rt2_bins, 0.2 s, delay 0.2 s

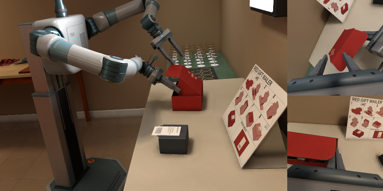R 666 6 121, 80 7 -60, 6 -100 -3, 2. L 640 159 252, 57 1 -82, -58 -70 -42, 66. Base. Camera 948 -1344 632, -31 88 -36, 95 29 -11

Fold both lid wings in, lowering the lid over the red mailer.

0 128 127 128 128 128 128 255 129 116 119 136 133 118 124 128 128 128
